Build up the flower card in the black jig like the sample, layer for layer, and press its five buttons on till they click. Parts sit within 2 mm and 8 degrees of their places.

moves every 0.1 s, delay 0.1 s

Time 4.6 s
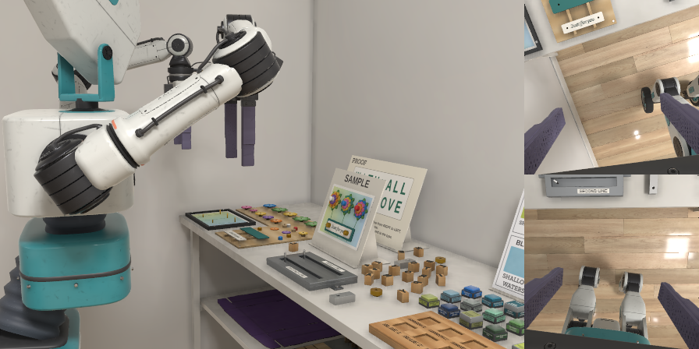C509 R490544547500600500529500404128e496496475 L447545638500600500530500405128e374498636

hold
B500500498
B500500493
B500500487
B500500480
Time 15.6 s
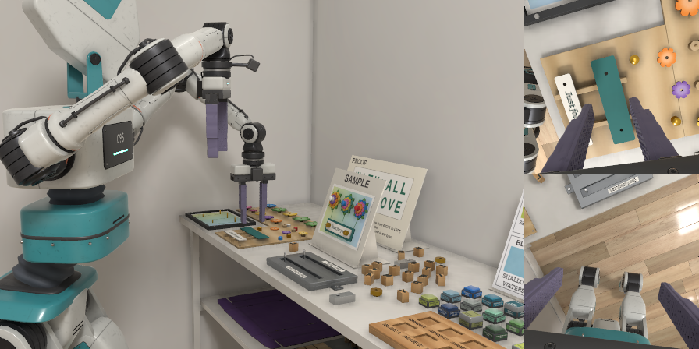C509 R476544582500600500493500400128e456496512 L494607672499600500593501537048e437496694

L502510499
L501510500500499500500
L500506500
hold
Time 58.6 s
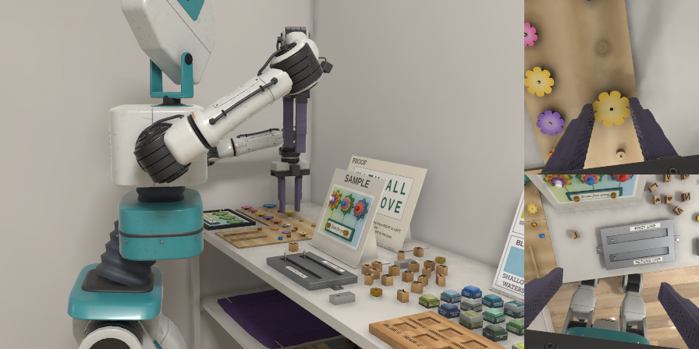C509 R522544607500600500517500401128e519496534 L524612737500600500590500543048e453558717

L464491507
L454497508
L451499508
L451499508
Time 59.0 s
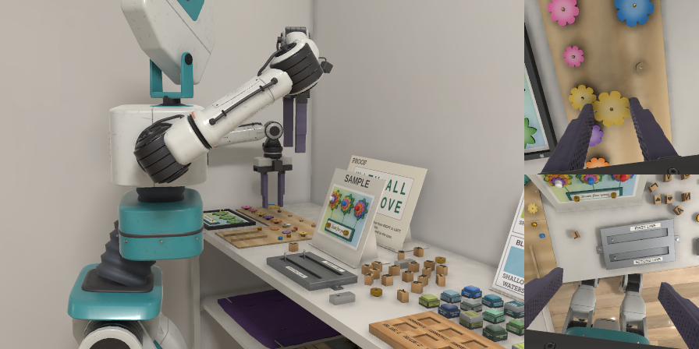C509 R522544607500600500517500401128e519496534 L507609740500600501590499543048e437550721

L450500507499499500500
L450500508e462443490
L451499508
L451500508
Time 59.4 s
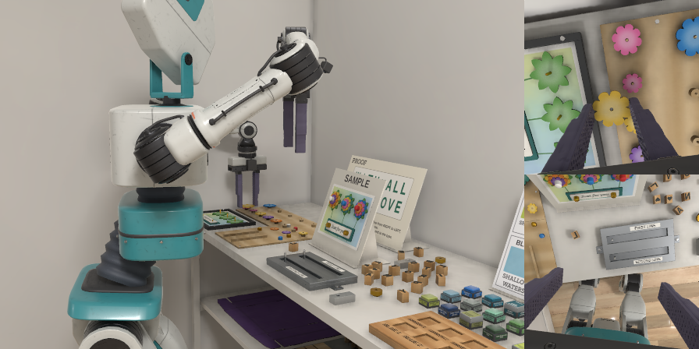C509 R522544607500600500517500401128e519496534 L485609743501600501590499544048e418526720

L455501508
L462502507
L473504505
L483505503
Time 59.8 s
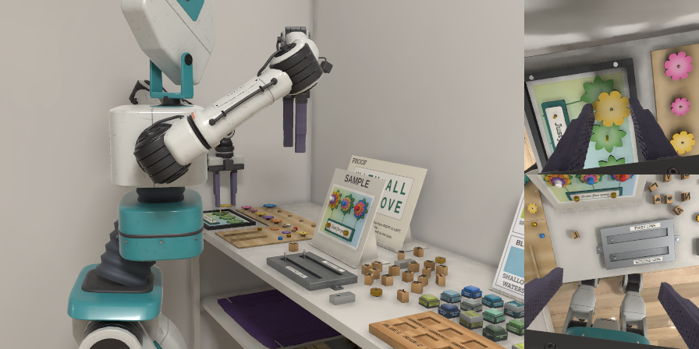C509 R522544607500600500517500401128e519496534 L466610746501600500590499544048e407512713

L491506501
L497506500
hold
hold
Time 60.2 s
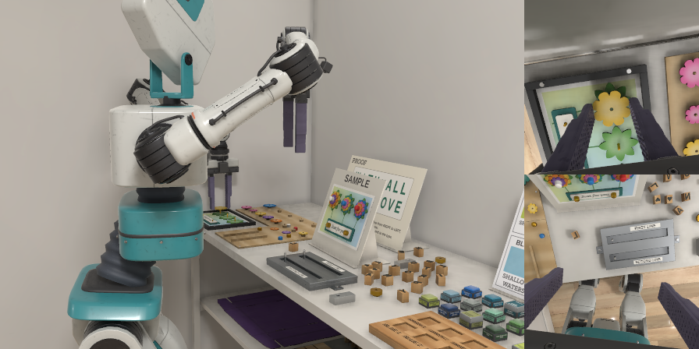C509 R522544607500600500517500401128e519496534 L463612746500600500590500544048e405511712

hold
L500502501500499499500
L501503501499499499500
L501504500499500499500
L500506500
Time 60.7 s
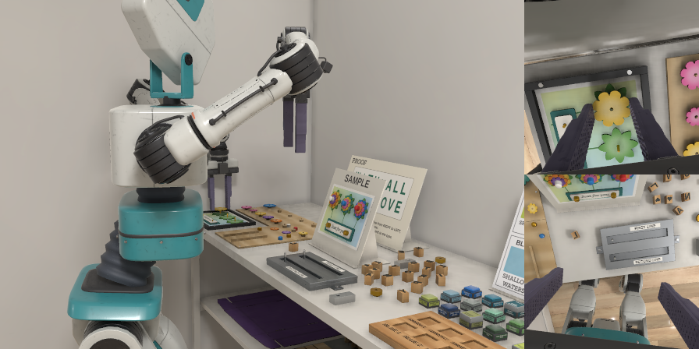C509 R522544607500600500517500401128e519496534 L463613746501600499590499544048e405511712

L500507500
L500507500
L500505500
hold
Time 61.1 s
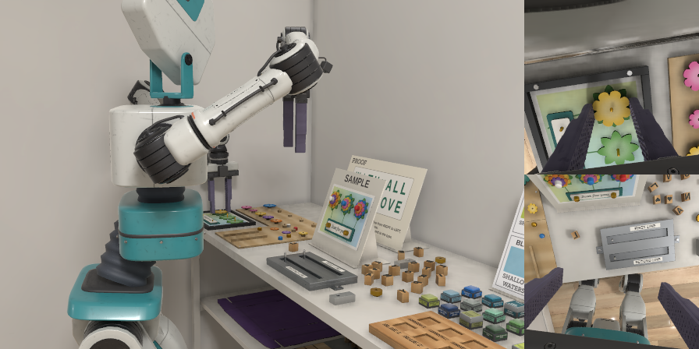C509 R522544607500600500517500401128e519496534 L463616746502600499590499544048e406512713

hold
hold
L500500500500500500510
L500500500500500500505
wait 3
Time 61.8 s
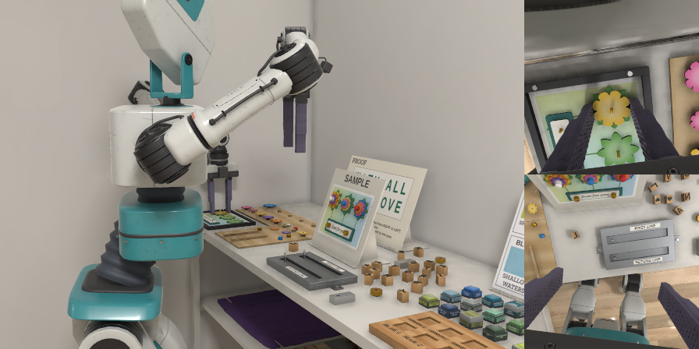C509 R522544607500600500517500401128e519496534 L463616746502600499590499544056e406512713

hold
L500496500
L500491500
L505487496500501500500
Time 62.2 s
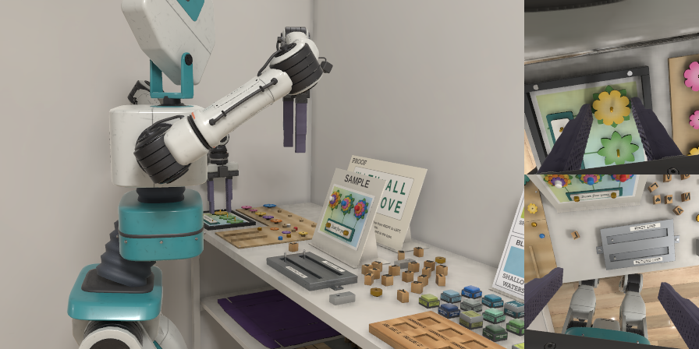C509 R522544607500600500517500401128e519496534 L463615746502600499590499544053e406512713

L513486490500504500500
L523489483500508500507
L533493475500512500500
L539497471500514501500
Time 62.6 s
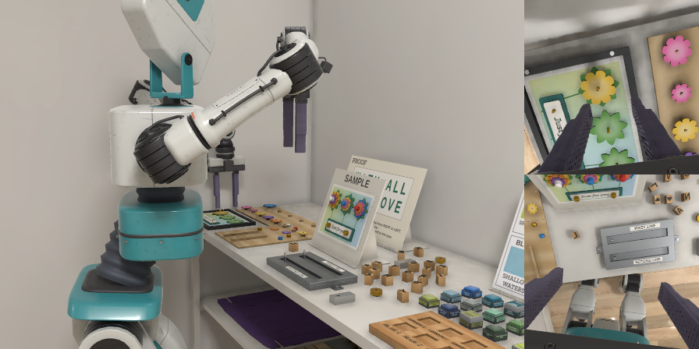C509 R522544607500600500517500401128e519496534 L471610741502600499593499536053e406512713

L541499470500514500500
L541500470500513500500
L541500469500513500500
L541500470500514500500
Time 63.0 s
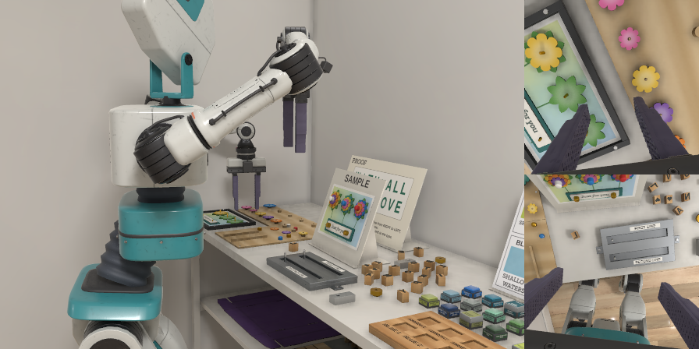C509 R522544607500600500517500401128e519496534 L490609727501600499599500515060e415522718

L541500470500514500500
L541500470500513499500
L541501470500514499500e544548496
L541500470501514500500e549541490
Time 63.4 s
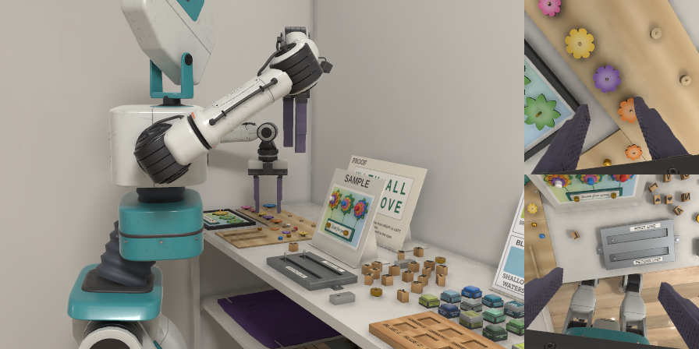C509 R522544607500600500517500401128e519496534 L508609714501600499600499494060e431546722

L541500470501514500500e550532486
L540501470500514500500e548522484
L540501470500514500500e545510484
L541500470501513499500e544502483
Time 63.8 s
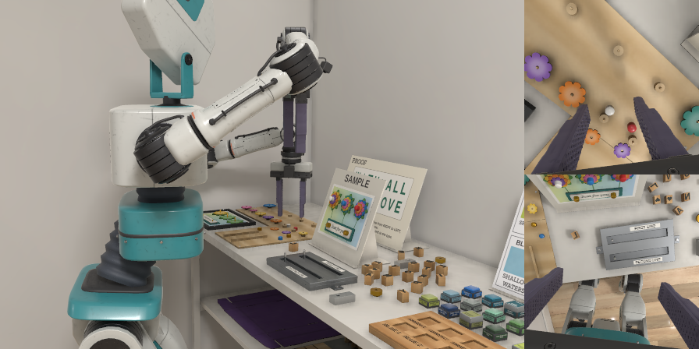C509 R522544607500600500517500401128e519496534 L526609701500600499596500472060e453560717

L541500470501513499500e542496482
L538500471500513499500e538496481
L534501475500512499500e533498480
L527503480500509499500
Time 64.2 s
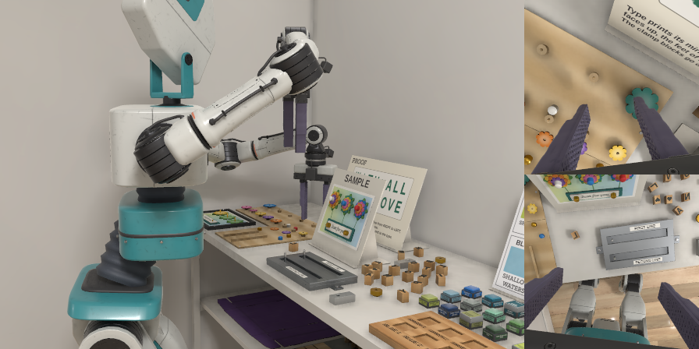C509 R522544607500600500517500401128e519496534 L544609689500600500589500454060e472560709

L519503486500506499500
L510504493500504499500
L504506497
L501505500
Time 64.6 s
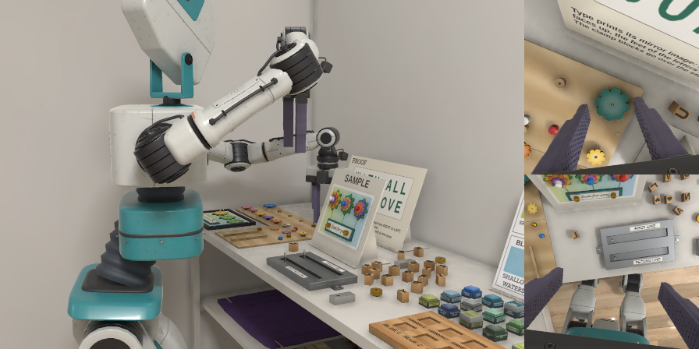C509 R522544607500600500517500401128e519496534 L551611683500600500584500446060e481560703

L500503500
hold
hold
hold
L500504500
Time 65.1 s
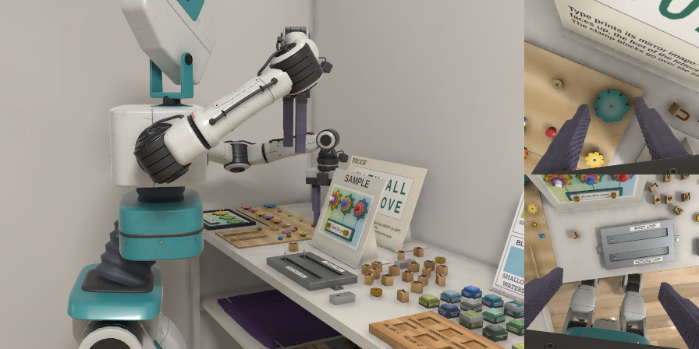C509 R522544607500600500517500401128e519496534 L552612683500600500584500446060e480561702

L500509500
L500509500
L500505500
hold
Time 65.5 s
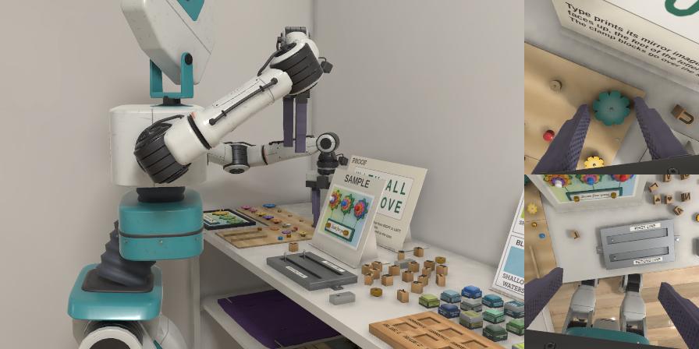C509 R522544607500600500517500401128e519496534 L551615683500600500584500446060e480562702

hold
L500500500500500500484
hold
hold
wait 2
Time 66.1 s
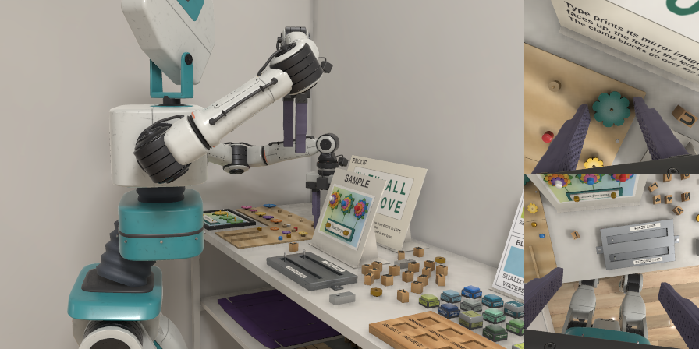C509 R522544607500600500517500401128e519496534 L551615683500600500584500446054e480562702

hold
L500499500
L500495500500500500494
L499490501500499500500
L491487506500496500500
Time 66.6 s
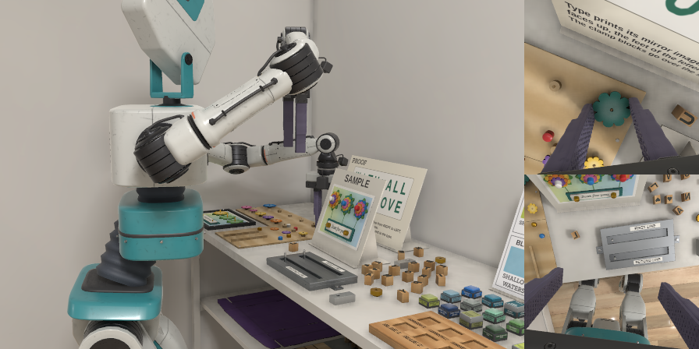C509 R522544607500600500517500401128e519496534 L551614683500600500584500446048e480562702

L481487512500493500500
L470492518500489501500
L462497523500486501500
L458499526500485501500
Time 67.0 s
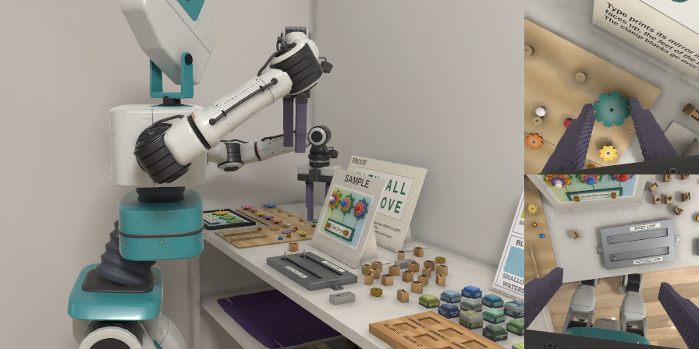C509 R522544607500600500517500401128e519496534 L543609688500600500590500455048e473560708

L458499526499485501500
L458500525499485501500
L458501525500485501500
L458500526500484501500
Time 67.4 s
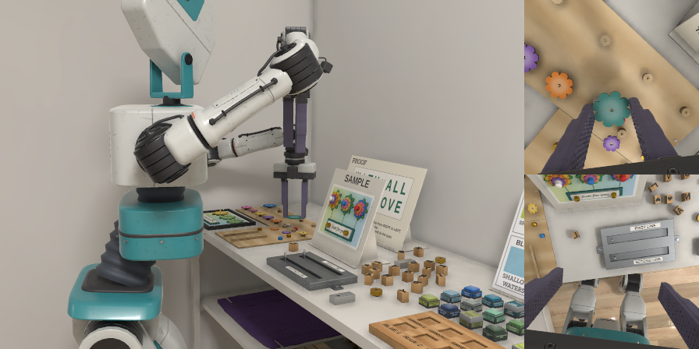C509 R522544607500600500517500401128e519496534 L525609699500600500597500478048e453557717

L458500526499484500500
L459500525499485500500
L459500525500485501500
L458499526500485501500
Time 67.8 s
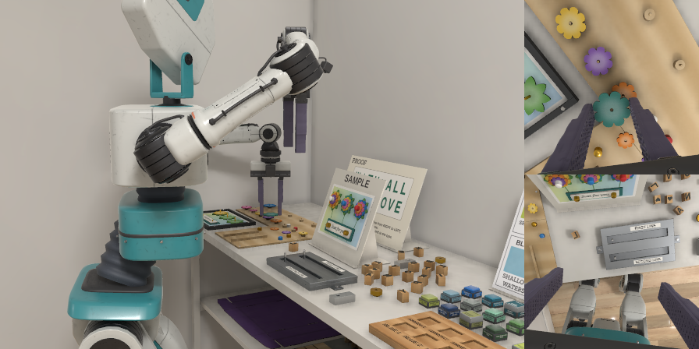C509 R522544607500600500517500401128e519496534 L506609711501600500600499502048e431544722

L458499526500485500500e460454492
L458500526499485500500e465460488
L459500526499485500500
L463501523500486500500
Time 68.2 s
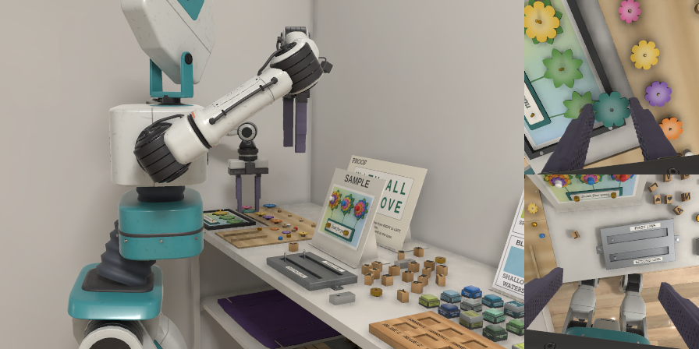C509 R522544607500600500517500401128e519496534 L487609722500600500597500525048e413524719

L469502519501488500500
L476504514500492501500
L485505509500495501500
L493506505
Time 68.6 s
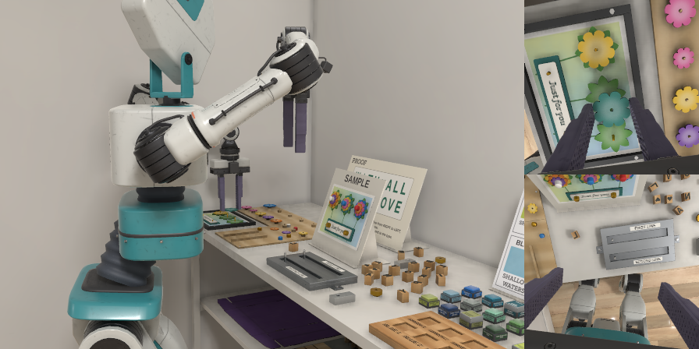C509 R522544607500600500517500401128e519496534 L472610730500600500591500542048e405514713

L498506502
hold
L500501500
hold
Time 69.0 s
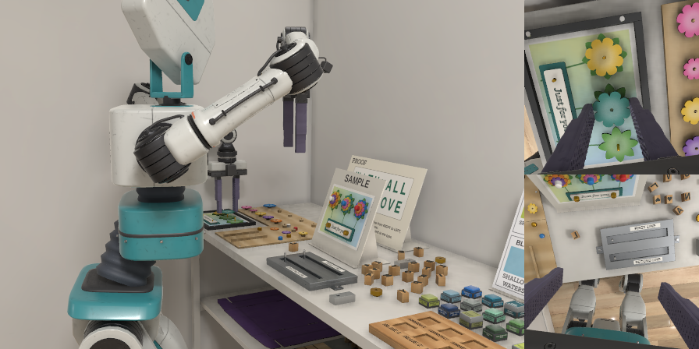C509 R522544607500600500517500401128e519496534 L471612731500600500590500544048e405514713

hold
L500501500
L500503500
L500505500
L500506500
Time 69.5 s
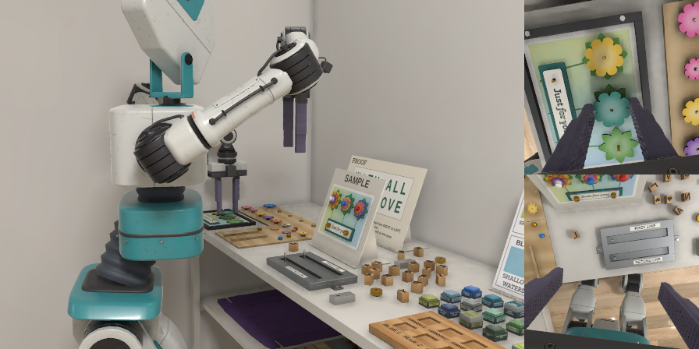C509 R522544607500600500517500401128e519496534 L471613731500600500590500544048e405514713

L500507500
L500507500500500499500
L500504500
L500501500
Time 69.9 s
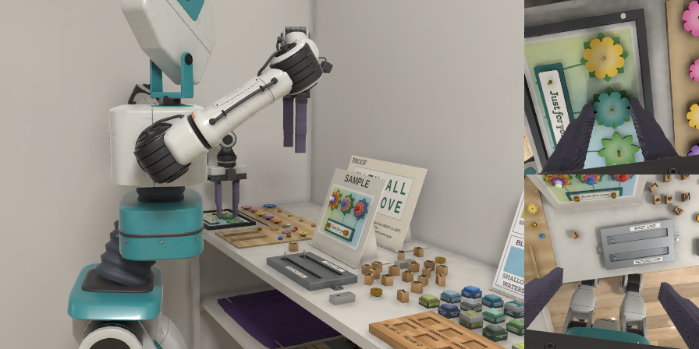C509 R522544607500600500517500401128e519496534 L471616731500600500590500544048e405515713

hold
hold
L500500501500500500510
L500500501500500500505
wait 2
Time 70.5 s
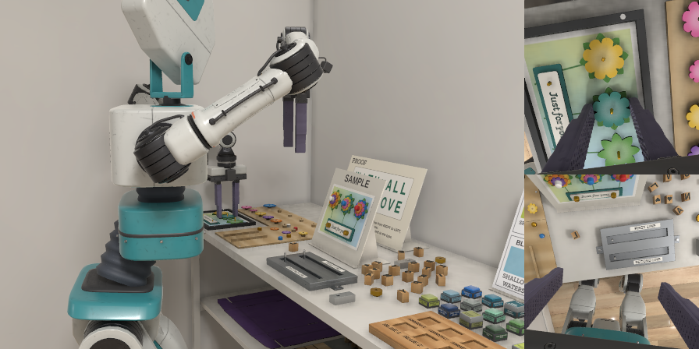C509 R522544607500600500517500401128e519496534 L471616732501600500590499544048e405515713

hold
hold
L500497499
L500491499
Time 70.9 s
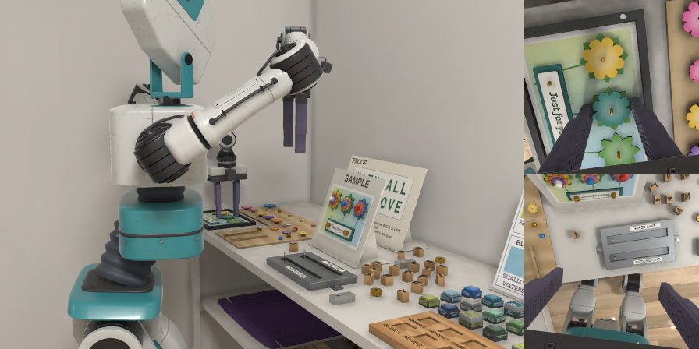C509 R522544607500600500517500401128e519496534 L471616731501600500590499544053e405515713

L503487504500499500500
L510487511
L518489519500499501507
L525492527501499501500
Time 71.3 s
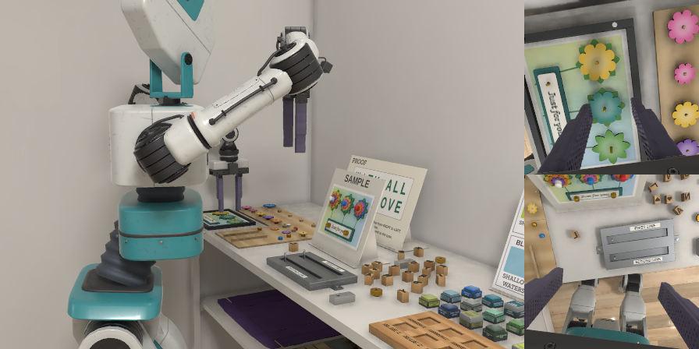C509 R522544607500600500517500401128e519496534 L474610735501600500589499545053e406515714

L529496532502499501500
L531499533502498501500
L531500533502498501500
L530500534503498501500
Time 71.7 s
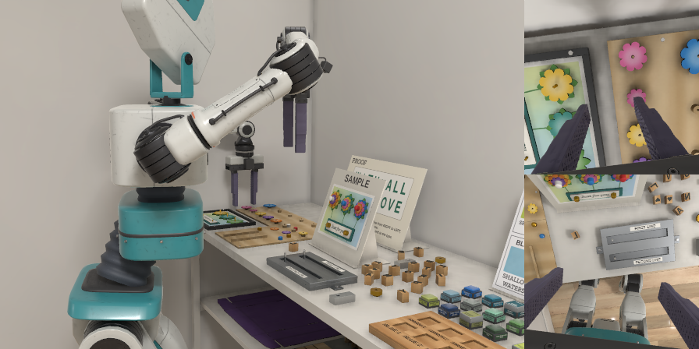C509 R522544607500600500517500401128e519496534 L486609749499600501588501547060e416527720

L530500534
L531501534503499500500
L529501532503498501500
L526500528503498501500
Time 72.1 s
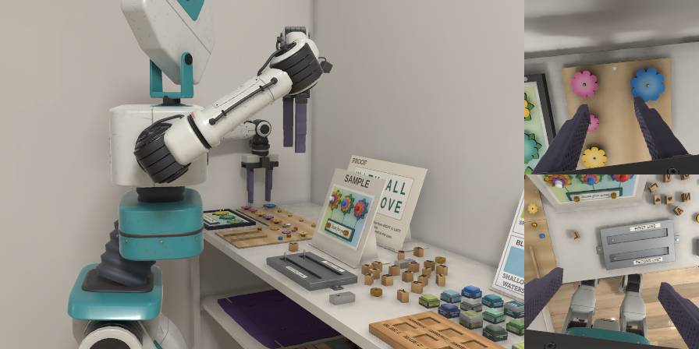C509 R522544607500600500517500401128e519496534 L499609764498600503587501549060e434546722

L521500523
L515501517503500500500
L509502511
L504504505
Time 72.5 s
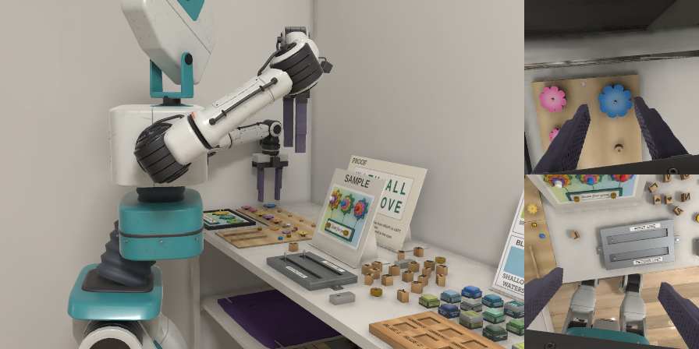C509 R522544607500600500517500401128e519496534 L507610772497600504586501550060e453551719

L501504502502500500500
hold
hold
hold
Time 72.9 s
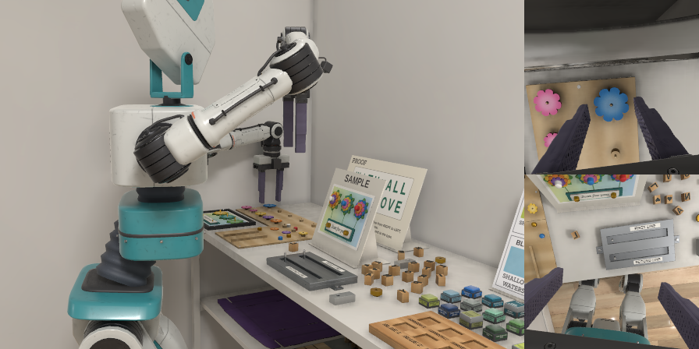C509 R522544607500600500517500401128e519496534 L507611773497600506586500550060e454551718

L499506501
L499511501
L500509500
L500505500
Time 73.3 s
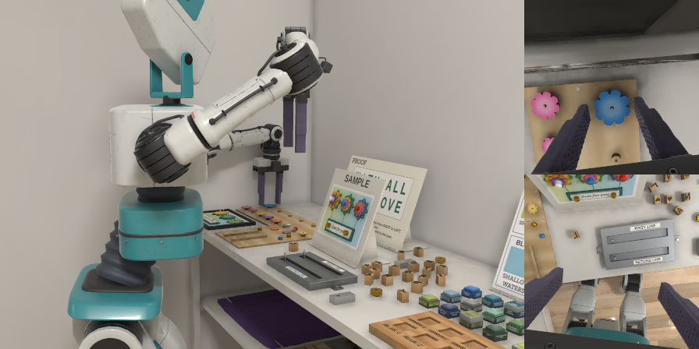C509 R522544607500600500517500401128e519496534 L507614773497600506586500550060e454552718

L500503500
hold
L500500500
L500500500500500500484
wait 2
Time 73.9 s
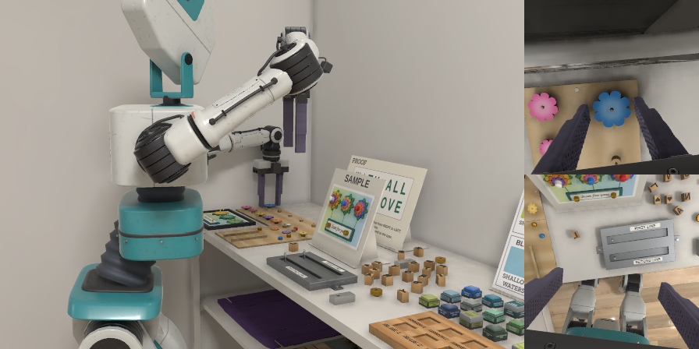C509 R522544607500600500517500401128e519496534 L507615773497600506586500550060e454553718

hold
hold
hold
L500499500
L500494500500500500494
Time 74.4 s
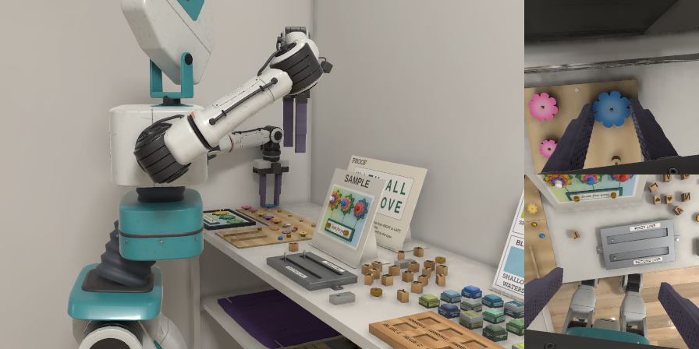C509 R522544607500600500517500401128e519496534 L507615773497600506586500550048e454553718

L499489499
L495487491
L489488480e469493509
L482492468500501500500
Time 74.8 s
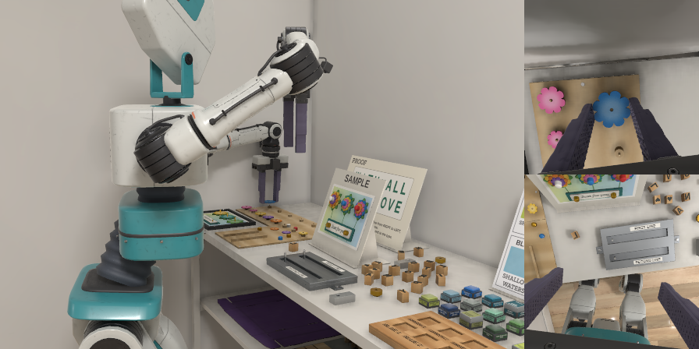C509 R522544607500600500517500401128e519496534 L506610770497600507586499550048e451552719

L477496459499502500500
L475499454
L476500453498501500500
L476500452498502500500
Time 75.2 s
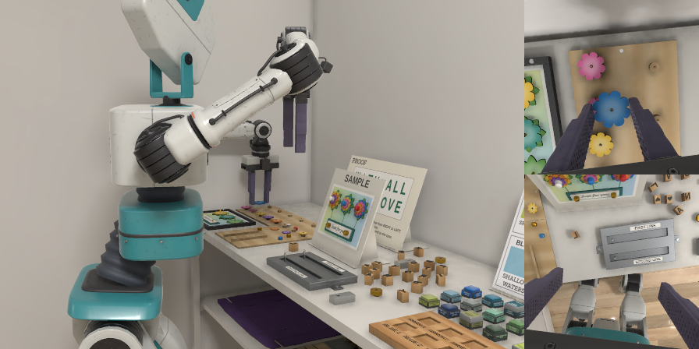C509 R522544607500600500517500401128e519496534 L496609752497600508588499548048e430543722

L475500452
L475501453498501500500
L475501454498502501500
L477501459e482481492
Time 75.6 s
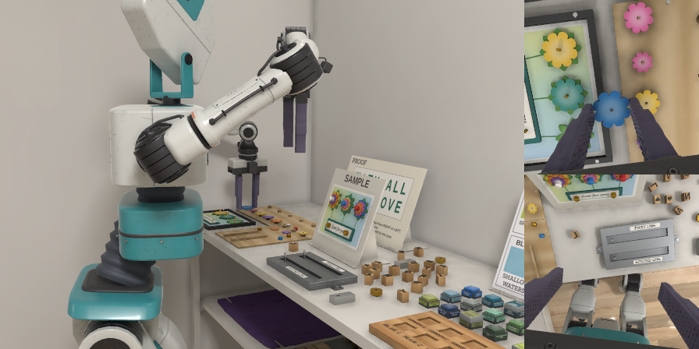C509 R522544607500600500517500401128e519496534 L486609731497600508589499546048e416525719

L481502465498501500500e485487493
L487504474e491488494
L492506483e496494497
L496506492
